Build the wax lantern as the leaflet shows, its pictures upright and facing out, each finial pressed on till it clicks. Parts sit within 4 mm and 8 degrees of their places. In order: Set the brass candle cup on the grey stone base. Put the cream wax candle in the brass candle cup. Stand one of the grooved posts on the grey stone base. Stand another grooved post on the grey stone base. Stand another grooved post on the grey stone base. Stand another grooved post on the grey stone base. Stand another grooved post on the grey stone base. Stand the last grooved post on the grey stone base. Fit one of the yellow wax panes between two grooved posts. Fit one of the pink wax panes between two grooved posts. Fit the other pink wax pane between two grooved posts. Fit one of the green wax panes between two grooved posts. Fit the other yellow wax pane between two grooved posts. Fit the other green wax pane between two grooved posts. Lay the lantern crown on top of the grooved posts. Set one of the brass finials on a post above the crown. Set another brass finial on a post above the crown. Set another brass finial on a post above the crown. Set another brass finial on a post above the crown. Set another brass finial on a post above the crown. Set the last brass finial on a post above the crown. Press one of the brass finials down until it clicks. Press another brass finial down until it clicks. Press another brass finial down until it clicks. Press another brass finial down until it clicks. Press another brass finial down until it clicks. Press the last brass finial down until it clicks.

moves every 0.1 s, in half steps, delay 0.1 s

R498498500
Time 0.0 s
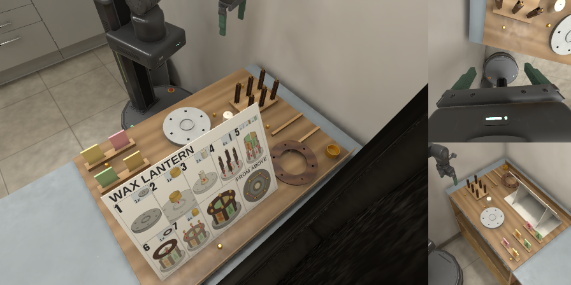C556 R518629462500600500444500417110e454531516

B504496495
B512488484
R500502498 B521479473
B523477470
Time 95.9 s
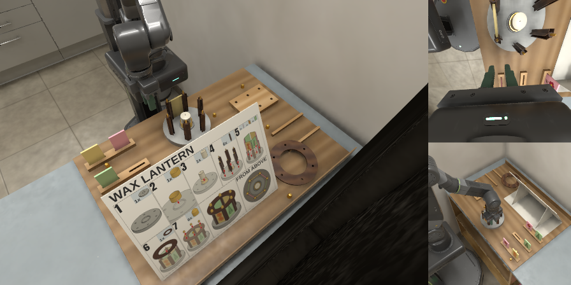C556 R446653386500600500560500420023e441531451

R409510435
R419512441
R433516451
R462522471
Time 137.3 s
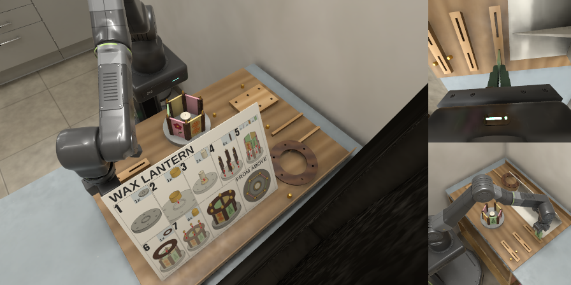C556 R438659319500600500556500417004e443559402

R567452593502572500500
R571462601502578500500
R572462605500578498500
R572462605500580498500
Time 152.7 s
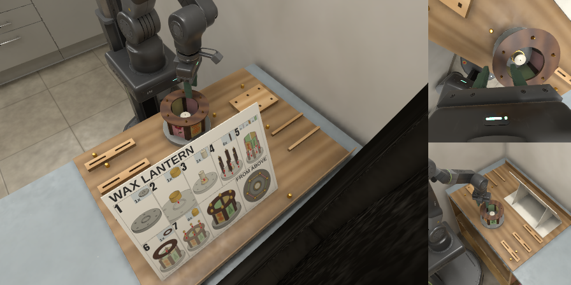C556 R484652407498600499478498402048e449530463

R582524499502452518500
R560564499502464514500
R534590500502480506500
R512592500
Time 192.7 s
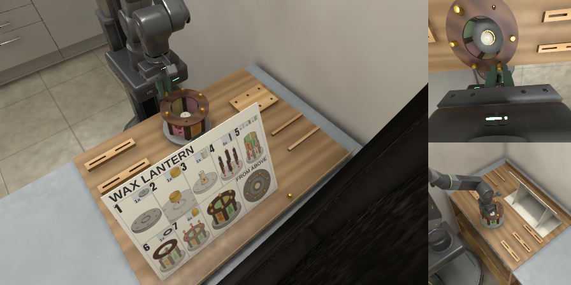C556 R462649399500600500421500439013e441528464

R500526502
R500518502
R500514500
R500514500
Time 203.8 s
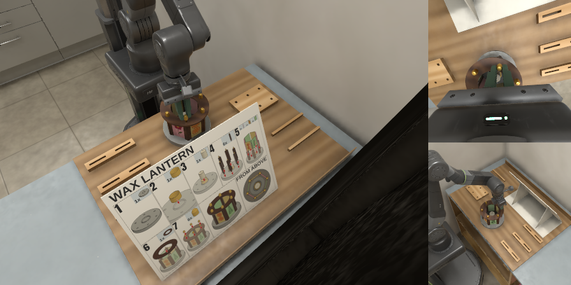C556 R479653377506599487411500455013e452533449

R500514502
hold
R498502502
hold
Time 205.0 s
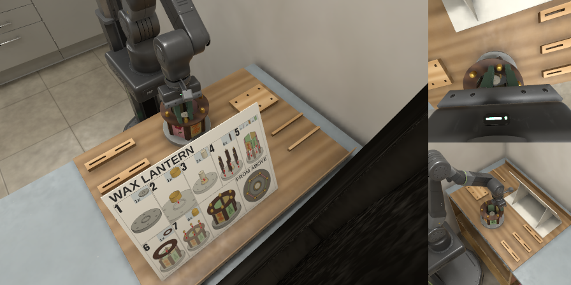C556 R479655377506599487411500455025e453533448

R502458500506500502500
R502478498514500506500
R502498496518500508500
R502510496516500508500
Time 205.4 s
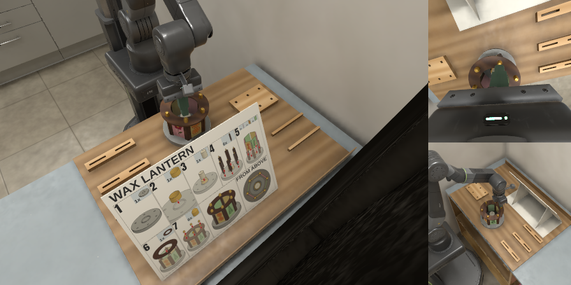C556 R480648377504600494411500455000e451533450

R500514498510500506500
R500516502
R500516502
R500516502
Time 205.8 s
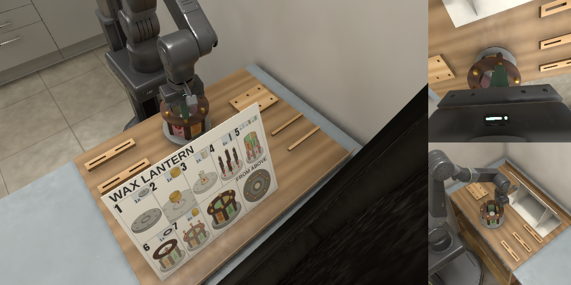C556 R480652376500600500411500455000e455535444

R498520502
R498528502
R498530502
hold
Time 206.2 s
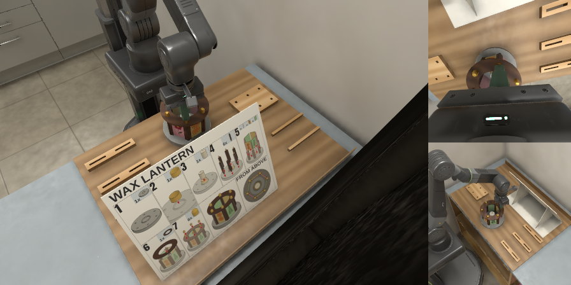C556 R480652376501600499411500455000e455535443

R500528504
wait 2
R498504504
R494482504
R472472512
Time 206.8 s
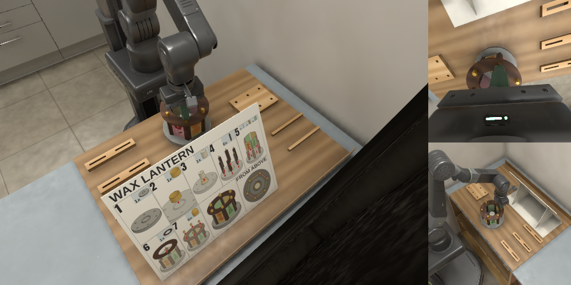C556 R480652376500600500411500455000e455535444

R444476525
R430494531
R436510529
R460520517
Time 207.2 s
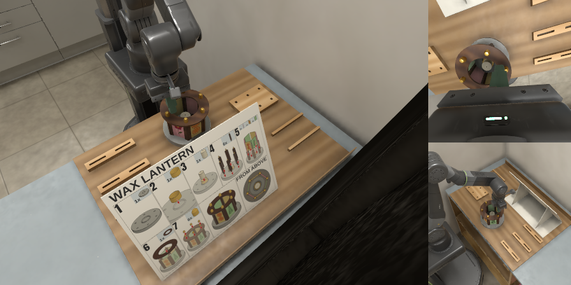C556 R468649381500600500411500455000e449532450

R486524506
R500528500
R500526502
R500528504
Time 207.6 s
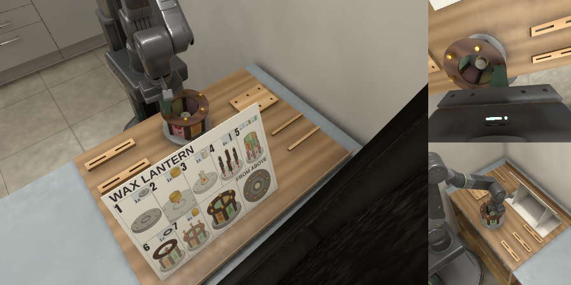C556 R465652382500600499411500455000e448532449

hold
hold
R500504502
R500482506
R496472530
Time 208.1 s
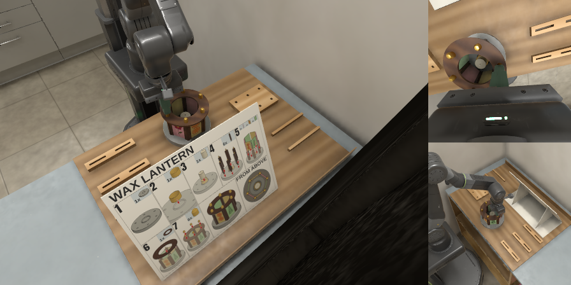C556 R465652383500600500411500455000e448532450

R493476562
R491494576
R491510570
R495520542
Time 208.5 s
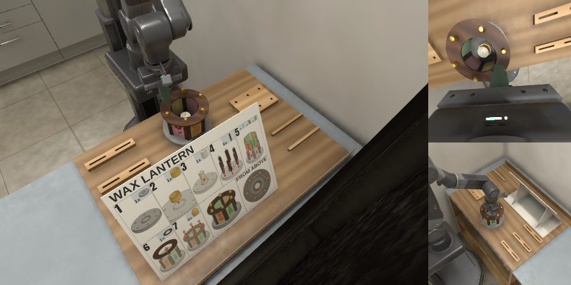C556 R464649393500600500411500455000e443529460

R498524516
R500528502
R500528500
R500528500
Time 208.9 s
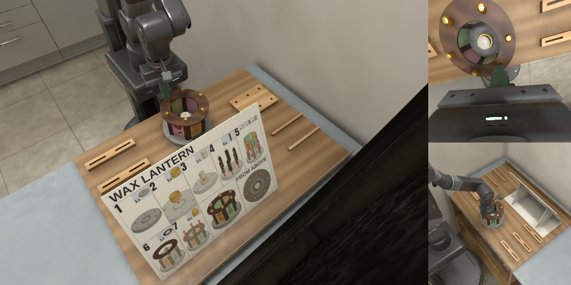C556 R463652398500600500411500455000e443529462

hold
R500528500
hold
R500524502
R500504502
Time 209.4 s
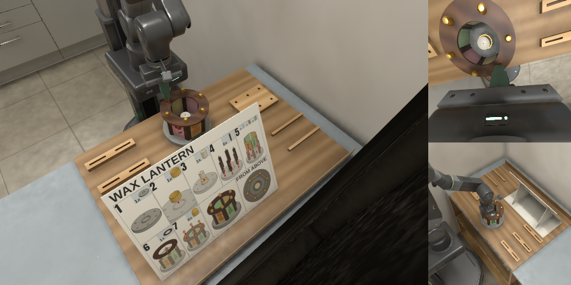C556 R463652398500600499411500455000e443529461

R504482504
R524472518
R547476535
R557496545
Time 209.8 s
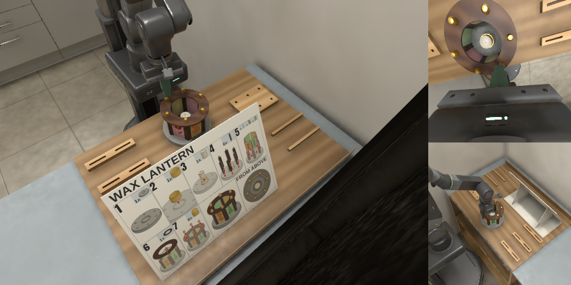C556 R465649400500600500411500455000e441529465

R555512543
R534522527
R512524510
R500526500
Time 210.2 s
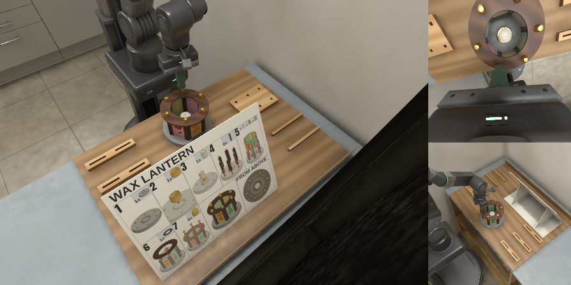C556 R476651409500600500411500455000e443529466

R500528498
R498528500
hold
hold
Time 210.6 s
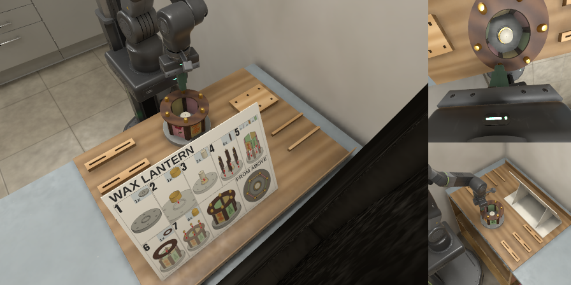C556 R476652408500600499411500455000e444528465

hold
R500504500
R504482500
R530472488
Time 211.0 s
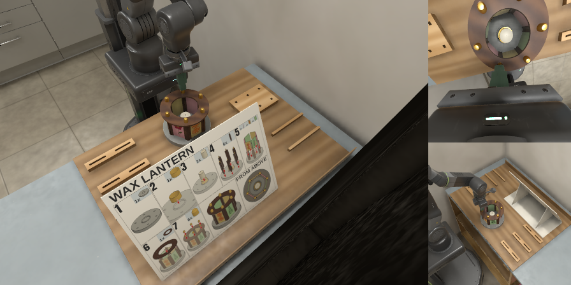C556 R476652408500600500411500455000e444529466

R554476477
R568498471
R566512473
R540520483
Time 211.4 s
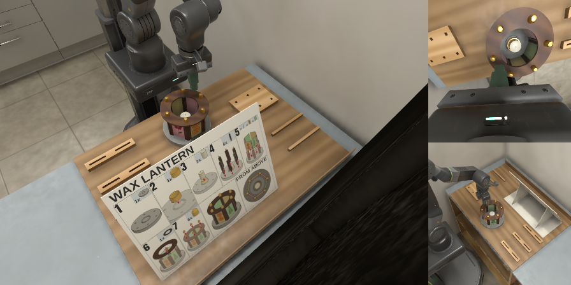C556 R487649403500600500411500455000e448529463

R512524496
R500526500
R498528502
R498528502
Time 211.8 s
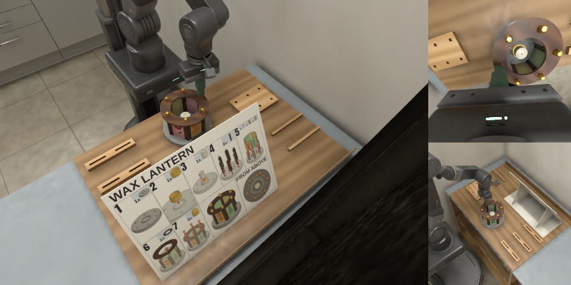C556 R491652402500600500411500455000e453531458

hold
hold
R498504502
R498482496
R502472470
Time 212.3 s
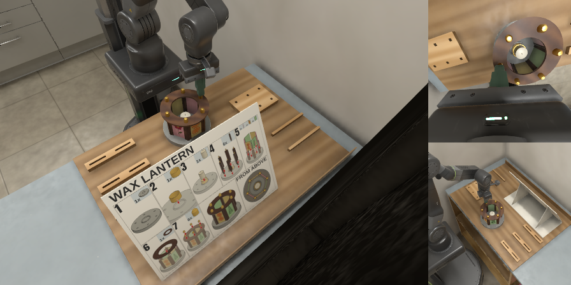C556 R491652402500600500411500455000e453531459

R505476442
R507498428
R509512430
R505520458
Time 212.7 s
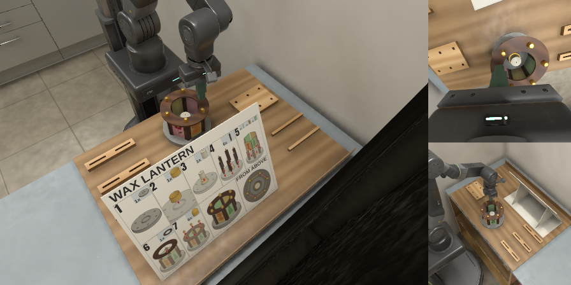C556 R492649392500600500411500455000e455532454

R500524488
R498526502
R498528504
R498528504
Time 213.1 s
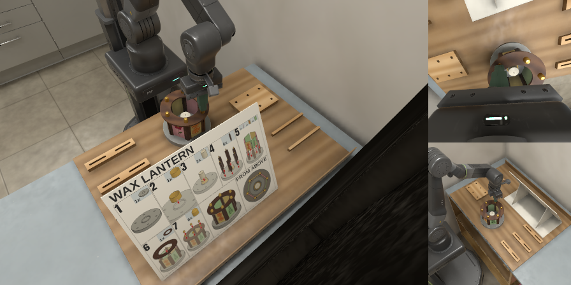C556 R493652386500600500411500455000e459534448

hold
hold
R498490502
R496450504
R486414514
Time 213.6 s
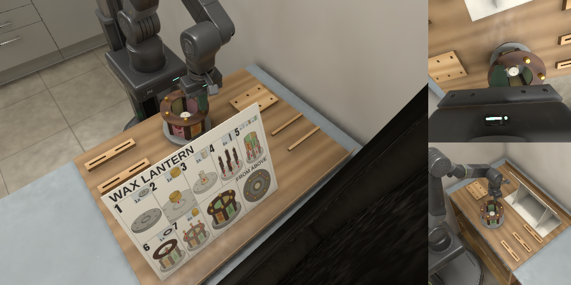C556 R493652386500600500411500455000e458534449

R468402530500500500540
R447412547500500500540
R433428559500500500540
R427436565500500500540
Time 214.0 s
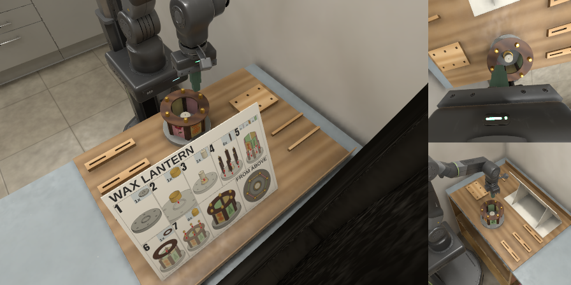C556 R486633391500600500411500455000e446529462

R425438565500500500540
R425440565500500500540
R429448563500500502540
R447484547502500502540
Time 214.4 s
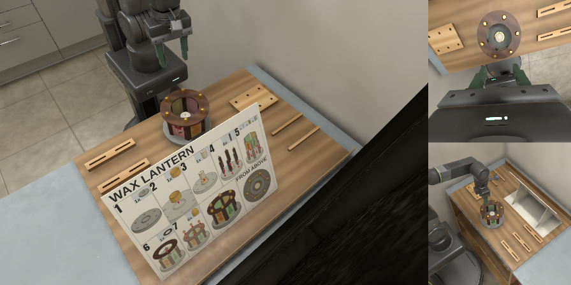C556 R470620405501600499411501455069e429528482

R468522528502500502522
R488526510
hold
hold
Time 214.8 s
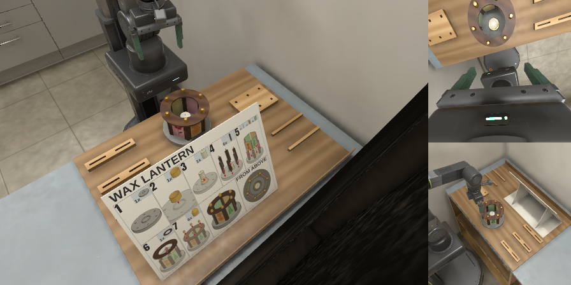C556 R462620412500600500411500455110e423529489

hold
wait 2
R500502500
hold
hold
